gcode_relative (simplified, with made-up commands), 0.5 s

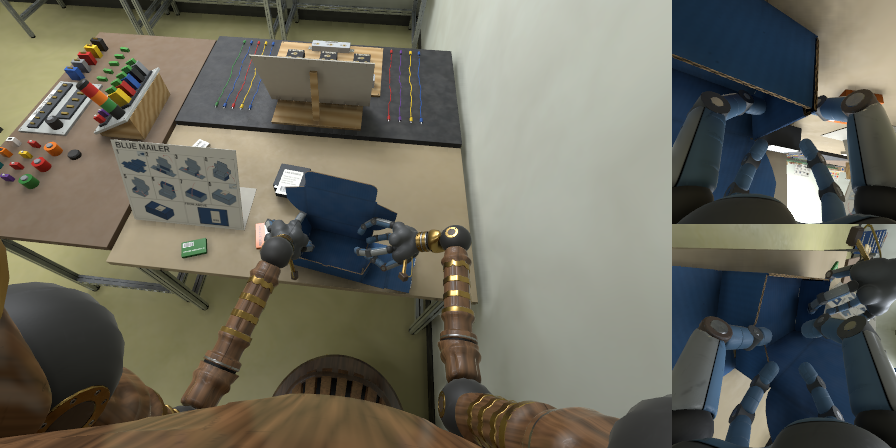R 559 -13 97, 7 84 -54, 70 34 63, 61, tips 0 -35 175, 45 0 179, 0 45 179, -30 6 173. L 579 241 73, 62 10 -78, -74 41 -53, 75, tips 0 47 179, 45 0 178, 0 -48 179, -47 0 179. Base. Camera 98 11 1019, 49 8 -87, 16 -99 0

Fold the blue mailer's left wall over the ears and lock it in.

T1 G91 G1 X0.0 Y0.0 Z0.0 A0.0 B0.0 C0.0 S71.7
T2 G91 G1 X3.8 Y5.3 Z-5.7 A0.9 B0.1 C-9.0 S74.3
T2 M100 (index) 1.4 -0.1 1.2
T2 M100 (middle) 0.5 1.1 -0.2
